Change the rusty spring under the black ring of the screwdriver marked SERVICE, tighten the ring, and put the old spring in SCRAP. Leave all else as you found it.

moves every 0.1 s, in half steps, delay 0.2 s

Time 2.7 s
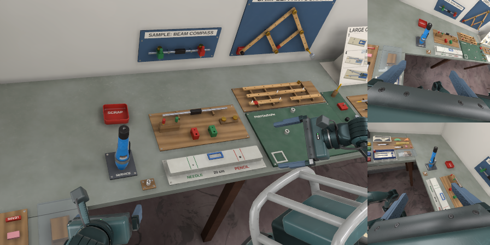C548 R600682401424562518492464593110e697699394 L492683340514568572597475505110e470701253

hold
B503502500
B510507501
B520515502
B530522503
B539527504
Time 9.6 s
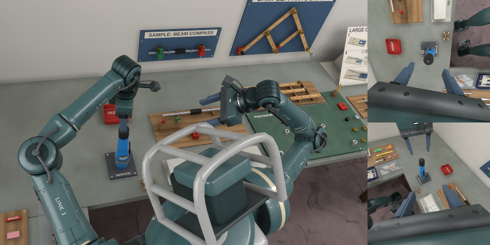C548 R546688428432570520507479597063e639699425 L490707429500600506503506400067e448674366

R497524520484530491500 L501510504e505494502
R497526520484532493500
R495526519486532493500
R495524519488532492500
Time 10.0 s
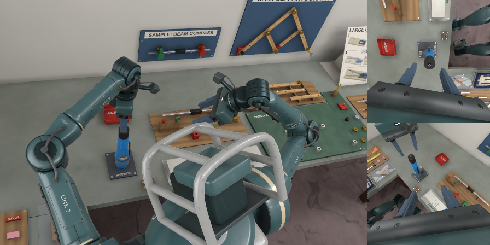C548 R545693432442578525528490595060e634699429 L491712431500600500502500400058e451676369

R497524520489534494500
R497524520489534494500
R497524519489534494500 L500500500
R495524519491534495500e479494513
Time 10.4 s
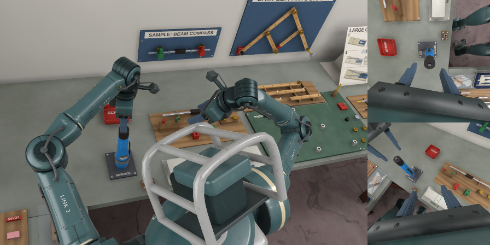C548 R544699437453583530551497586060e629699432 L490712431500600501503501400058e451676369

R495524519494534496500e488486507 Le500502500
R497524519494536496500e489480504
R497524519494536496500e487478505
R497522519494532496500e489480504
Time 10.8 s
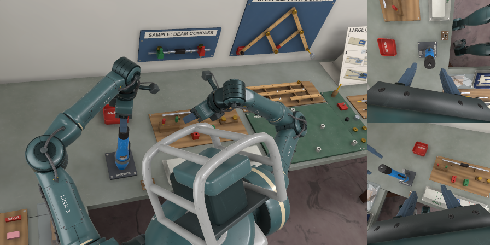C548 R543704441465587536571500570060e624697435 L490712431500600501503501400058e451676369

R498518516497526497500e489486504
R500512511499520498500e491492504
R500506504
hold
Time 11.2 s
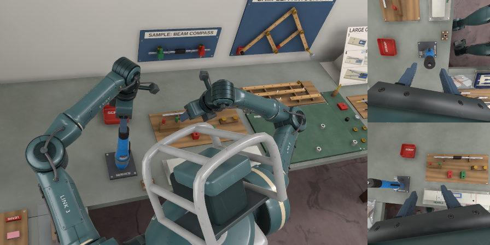C548 R543709445476589539585500553060e622694436 L490712431500600501503501400058e451676369

hold
L500510500498500501496
L502520499
L501534497499500503500
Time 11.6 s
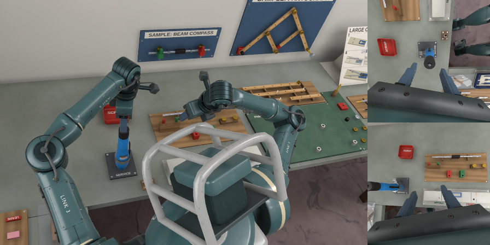C548 R543709445477589540586500551060e621693436 L490712431500600500503500400056e451676369

L501542497499500503500
L501546497498500501500
L501544497
L499536498
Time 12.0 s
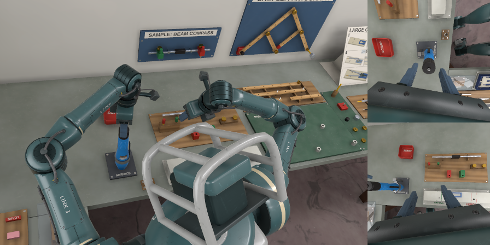C548 R542709445477589540586500551060e621693436 L491719431499600499502499400054e450679369

L500526500
hold
L500504500
hold
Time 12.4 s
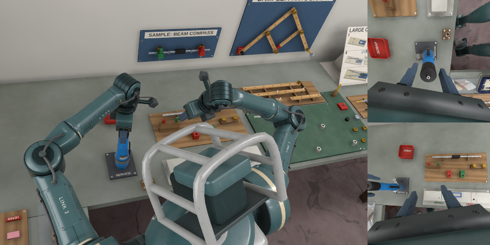C548 R543709445477589540586500551060e621693436 L491726430499600499503499400054e449683369

L500500500500500500460
L500500500500500500460
L500500500500500500460
L500500500500500500460
L500500500500500500465
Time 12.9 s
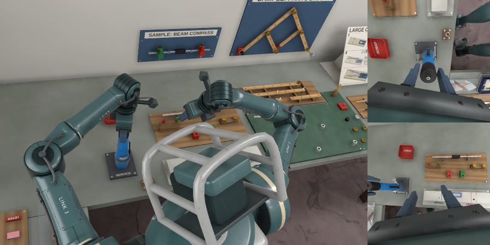C548 R543709445477589540586500551060e621693436 L491726430499600499503499400040e448683369

hold
hold
hold
L502500499500464500500
L502498499500426500500
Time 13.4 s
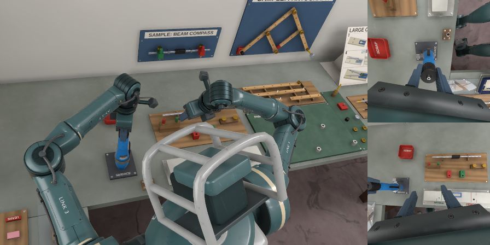C548 R543709445477589540586500551060e621693436 L491726431499600499503499400033e448683369

L502498499500402500500
L502498499500392500500
L500498500500390500500
L500498500500390500500
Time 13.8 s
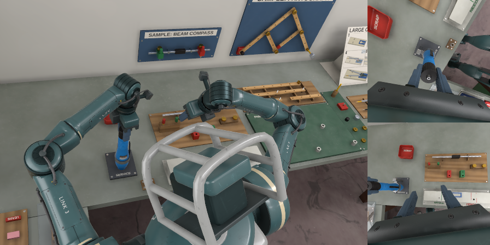C548 R542709445477589540586500551060e621693436 L491726431499600499554500416033e449682369

L500498500501388502500
L500498500501388502500e503482497
L500498500501390502500
L500498500501388502500
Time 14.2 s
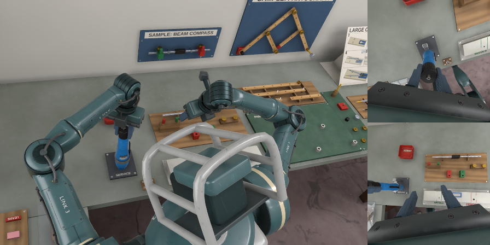C548 R542709445477589540586500551060e621693436 L491726430499600499598501483033e449681369

L500498500501388502500
L500498500501390502500
L500498500501390502500
L499498498501388502500
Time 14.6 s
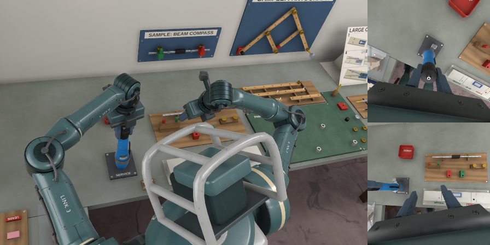C548 R542709445477589540586500551060e621693436 L491726430499600499580501561033e449678368

L499498498501388502500
L499498498499392503500
L499498498499398503500
L499498498499412503500
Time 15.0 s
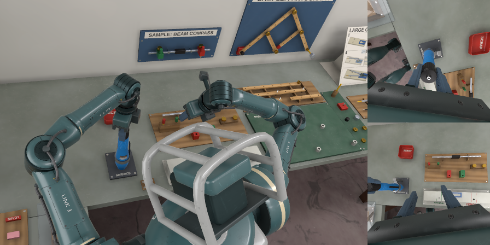C548 R543709445477589540586500551060e621693436 L491726431499600499510501600033e449675368

L499498498498446501500
hold
hold
hold
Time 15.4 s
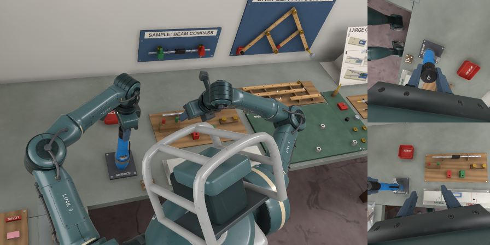C548 R543709445477589540586500551060e621693436 L491726431499600499459501591033e450673367

L499498498498500501514
hold
hold
hold
L500502500500520500500
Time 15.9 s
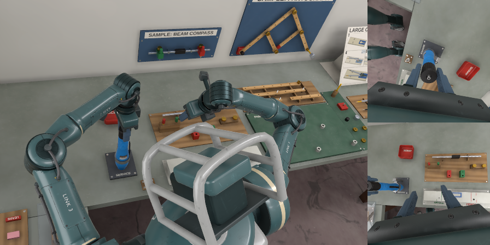C548 R543709445477589540586500551060e621693436 L491726430499600499459501591042e450673367

L500502500500556500500
L500500500500586500500
L500500500500602500500
L500500500500608500500
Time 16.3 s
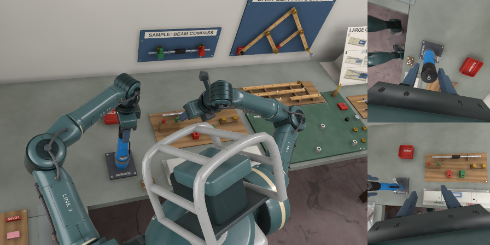C548 R543709445477589540586500551060e621693436 L491726430499600499477501597047e450674367

L500500500500612500500
L500500500500612500500
L500500500500612500500
L500500500500612500500
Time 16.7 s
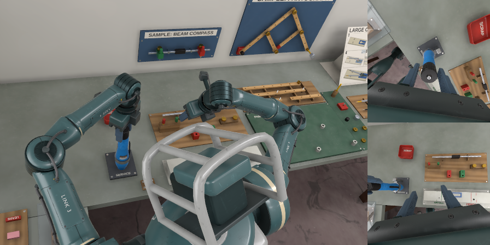C548 R543709445477589540586500551060e621693436 L491726430499600499553502585047e449677368

L500502500500612500500
L500500500500612500500
L500500500498612501500
L500500500498612501500
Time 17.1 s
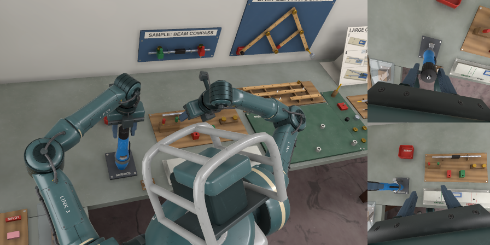C548 R543709445477589540586500551060e621693436 L491726430499600499598501519047e449679369

L500500500499612498500
L500500500499612498500
L500500500500612500500
L500500500500612500500
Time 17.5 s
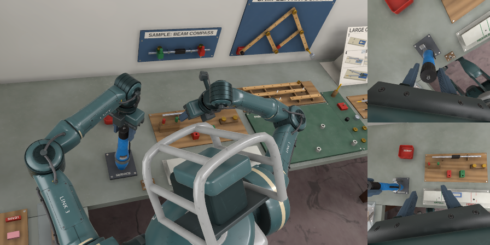C548 R543709445477589540586500551060e621693436 L491726430499600499580500440047e449682369

L500500500500612500500
L500500500500612500500
L500500500498612501500
L500500500498612501500
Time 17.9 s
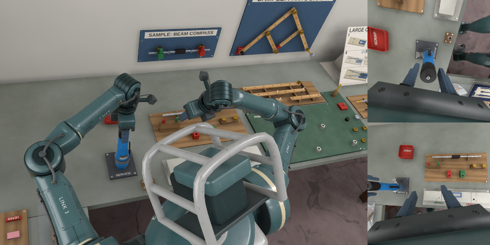C548 R543709445477589540586500551060e621693436 L491726430499600499509499400047e449683369

L500500500499612498500
L500500500499612498500
L500500500500612500500
L501500502500606500500
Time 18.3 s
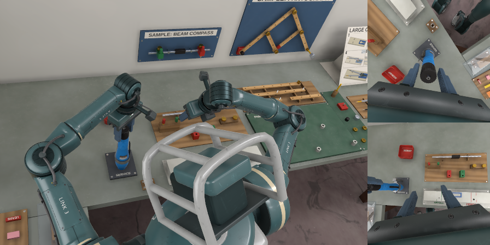C548 R543709445477589540586500551060e621693436 L491726430499600499433498426047e449685370

L500500500500598500500
L500500500500572500500
L500500500498534501500
hold
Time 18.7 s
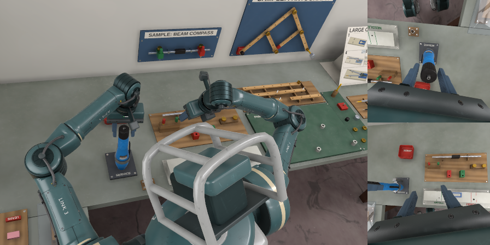C548 R543709445477589540586500551060e621693436 L491726430499600499400499495047e449686370

L500500500500500500500
L500500500502500499460
L500500500500500500460
L500500500500500500460
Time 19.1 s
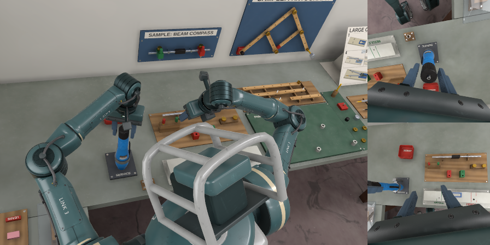C548 R543709445477589540586500551060e621693436 L491726430499600498401499510047e449686370

hold
hold
hold
L500500500500480500500
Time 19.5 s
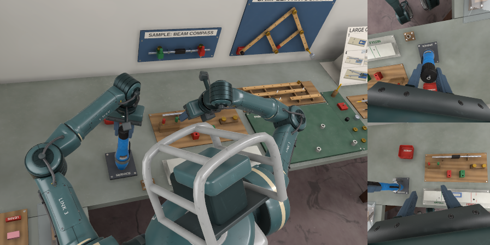C548 R543709445477589540586500551060e621693436 L491726430499600499401499511033e449686370

L500500500500444500500
L500500500500414500500
L500500500500398500500
L500500500501392502500e502488499
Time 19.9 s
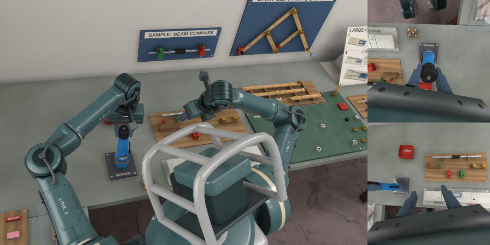C548 R543709445477589540586500551060e621693436 L491726430499600499401499483033e449686370

L500500500501388502500
L500500500501388502500
L500500500501388502500
L499500498501388502500
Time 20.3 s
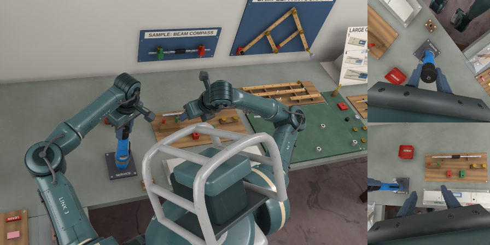C548 R543709445477589540586500551060e621693436 L491726430499600499444498417033e449684370

L499500498501388502500
L499500498501388502500
L499500498500386500500
L499500498500388500500
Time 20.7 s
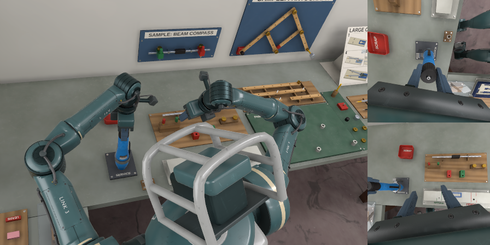C548 R543709445477589540586500551060e621693436 L491726431499600499523499403033e449683369

L499500498501388502500
L499500498501388502500
L499500498501388502500e500484496
L499500498501388502500
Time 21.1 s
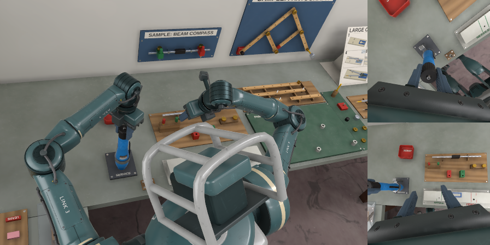C548 R543709445477589540586500551060e621693436 L491726431499600499587500452033e449681369

L499500498501388502500
L499500498501388502500
L499500498501388502500
L499500498499388503500
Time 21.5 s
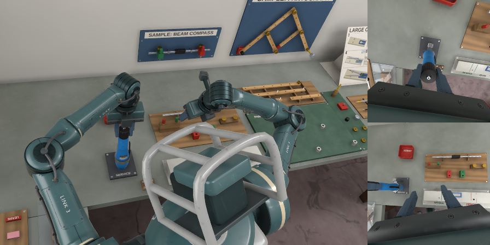C548 R542709445477589540586500551060e621693436 L491726431500600499595501532033e449679369

L499500498499388503500
L501500497499388503500
L501500497498388501500
L501500497500394500500
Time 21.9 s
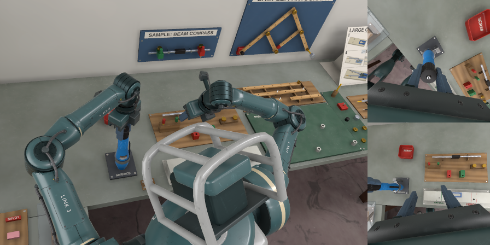C548 R543709445477589540586500551060e621693436 L491726431499600499540501592033e449676368

L501500497498402501500
L501500497498428501500
L502500499500466500500
hold
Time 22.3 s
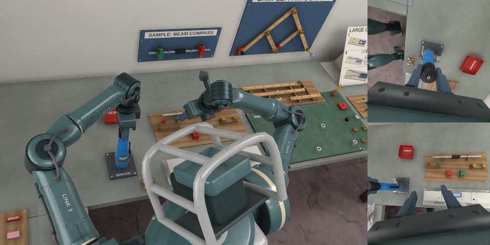C548 R543709445477589540586500551060e621693436 L491726431499600499467500594033e450674367

hold
L500500500500500500514
hold
L500500500
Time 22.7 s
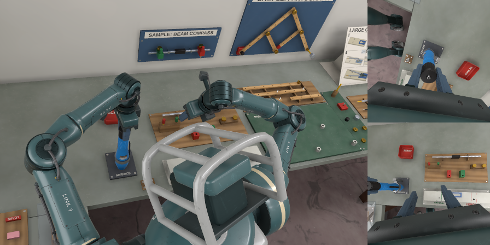C548 R542709445477589540586500551060e621693436 L491726431499600499459500591035e450673367

hold
L500500500500506500500
L500500500498538501500
L500500500498572501500
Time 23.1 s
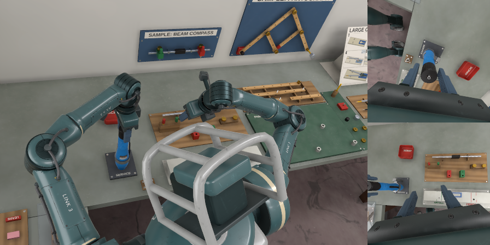C548 R543709445477589540586500551060e621693436 L491726430499600499460500591047e450673367

L500500500500594500500
L500500500499606498500
L500500500499612498500
L500500500500612500500
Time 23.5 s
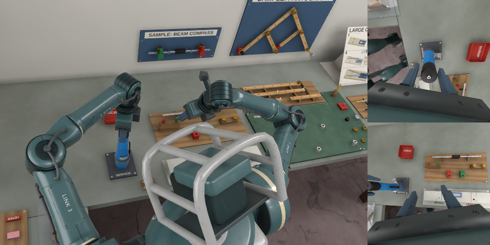C548 R543709445477589540586500551060e621693436 L491726430499600499514501599047e450675368

L500500500500612500500
L500500500500612500500
L500502500500612500500
L500500500500612500500
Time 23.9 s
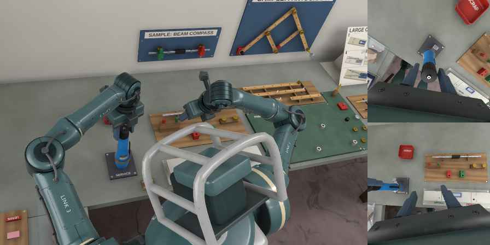C548 R543709445477589540586500551060e621693436 L491726430499600499583502556047e449678368

L500500500500612500500
L500500500500612500500
L500500500497610499500
L500500500497612499500
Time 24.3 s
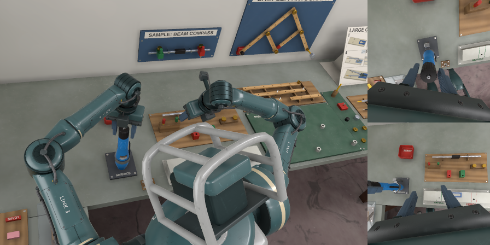C548 R543709445477589540586500551060e621693436 L491726430499600499597501477047e449680369

L500500500500612500500
L500500500500612500500
L500500500500612500500
L500500500499612498500
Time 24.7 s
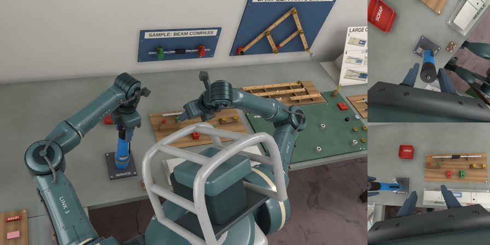C548 R543709445477589540586500551060e621693436 L491726430499600499549500413047e449682369

L500500500500612500500
L500500500500612500500
L500500500498612501500
L500500500498612501500
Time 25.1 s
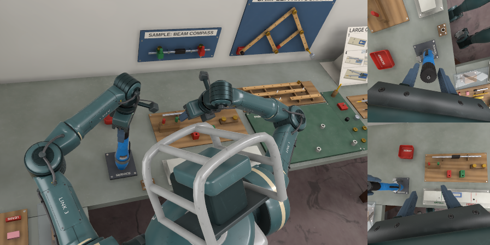C548 R543709445477589540586500551060e621693436 L491726430499600499468499405047e449684370

L500500500499612498500
L500500500499610498500
L500500500500602500500
L500500500500588500500
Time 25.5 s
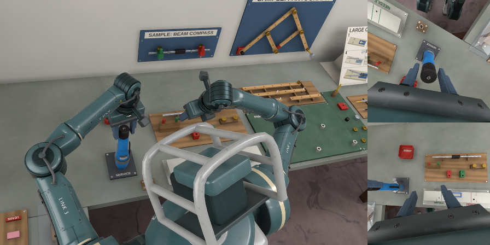C548 R543709445477589540586500551060e621693436 L491726430499600499409499459047e449685370

L500500500500554500500
L500500500
hold
L500500500500500500460
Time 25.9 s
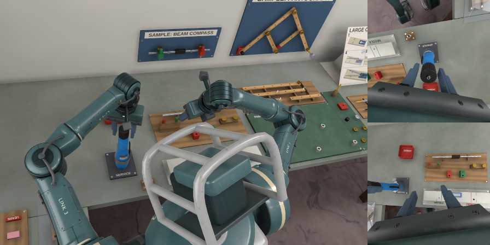C548 R543709445477589540586500551060e621693436 L491726430499600499401499510047e449686370

L500500500500500500460
L500500500500500500460
L500500500500500500467
L500500500500494500500
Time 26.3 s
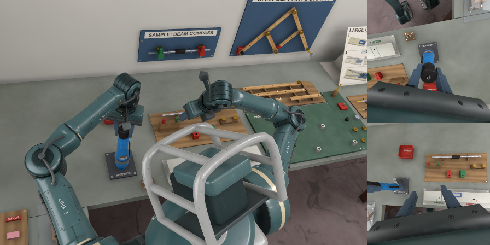C548 R543709445477589540586500551060e621693436 L491726430499600499401499510033e449686370

L500500500500462500500
L500500500500428500500
L500500500500404500500
L500500500500394500500
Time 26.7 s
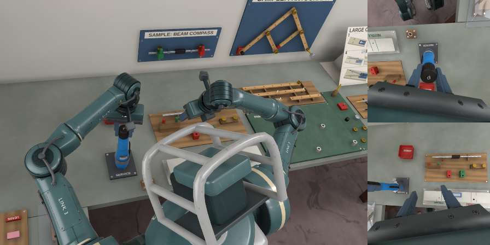C548 R543709445477589540586500551060e621693436 L491726430499600499400499492033e449686370

L500500500501390502500e501486497
L500498500501388502500
L500498500500386500500
L500498500501388502500
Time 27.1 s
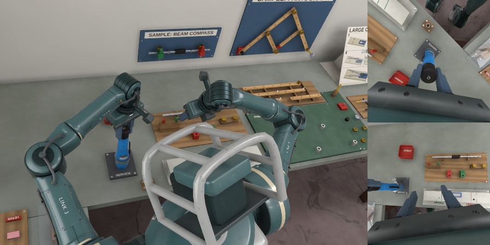C548 R543709445477589540586500551060e621693436 L491726430499600499435499424033e449684370

L497498499501388502500
L499498498501388502500
L499498498501388502500
L499498498501388502500
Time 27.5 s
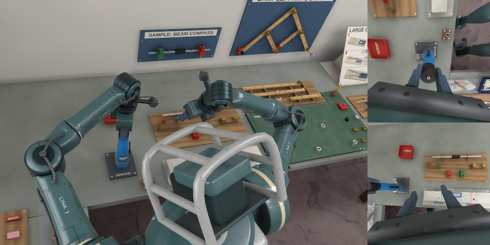C548 R543709445477589540586500551060e621693436 L491726431499600499513499401033e449683369

L499498498501388502500
L499498498501388502500
L499498498501388502500
L499496498501388502500
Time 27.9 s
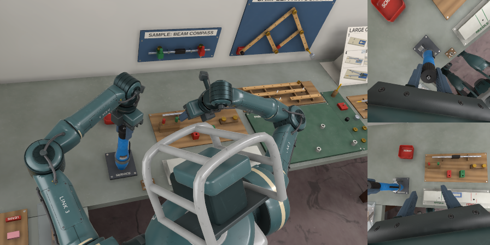C548 R542709445477589540586500551060e621693436 L491726431499600499582500443033e449681369

L499496498499388503500
L499496498499388503500
L499496498501388502500
L501496497499388503500e505478496
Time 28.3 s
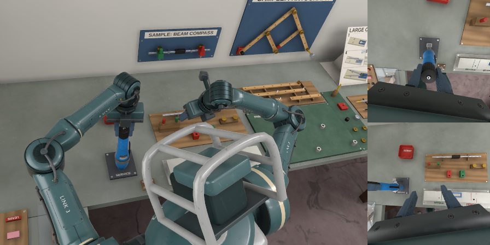C548 R542709445477589540586500551060e621693436 L491726431499600499598501522033e449680369

L501496497499388503500
L501496497499388503500
L501496497498388501500
L501496497498390501500
